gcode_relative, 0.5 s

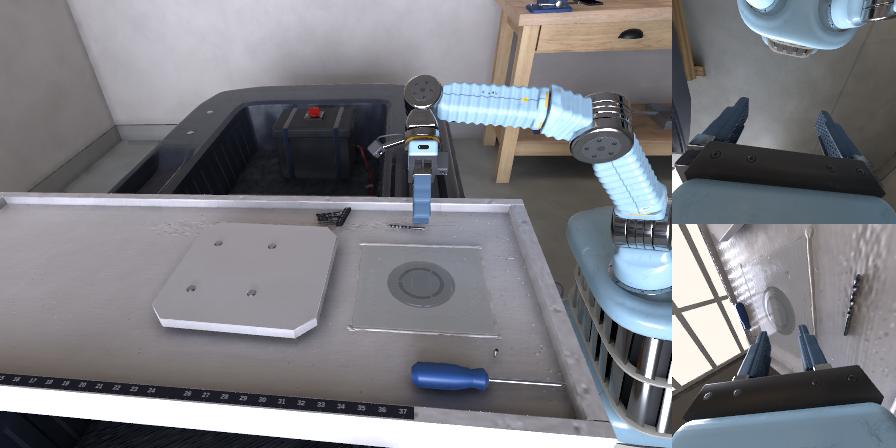R 283 -716 850, 75 0 -66, -66 1 -75, 40. L 311 -32 961, 0 0 -100, 0 100 0, 94. Camera 925 -758 1298, -80 -14 -59, -13 99 -7

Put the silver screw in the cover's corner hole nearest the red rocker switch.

T1 G91 G1 X11.0 Y2.8 Z8.3 A0.6 B-6.6 C-10.6 S36.3
